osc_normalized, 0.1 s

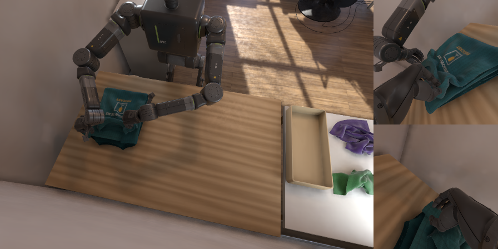R 597 -342 98, 1 -8 -100, 11 -99 8, 24, tips 16 29 123, 21 66 125, 4 70 125, -13 70 121, -28 72 109. L 494 -104 137, 0 -12 -99, -4 99 -12, 0, tips 16 -37 125, 22 -52 126, 5 -52 126, -12 -47 121, -27 -49 109. Base. Camera 840 287 1070, -39 -11 -92, -24 97 -1

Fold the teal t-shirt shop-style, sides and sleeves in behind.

[-0.002, 0.001, -0.032, -0.021, -0.006, -0.013, 0.38, 0.000, 0.000, 0.000, 0.000, 0.000, 0.000, 0.000, 0.000, 0.000, 0.000, 0.000, 0.000, 0.000, 0.000, 0.000, 0.000, 0.000, 0.000, 0.000, 0.000, 0.000, 1.00, 0.000, 0.000, 0.000, 0.000, 0.000, 0.000, 0.000, 0.000, 0.000, 0.000, 0.000, 0.000, 0.000, 0.000, 0.000, 0.000, 0.000, 0.000]
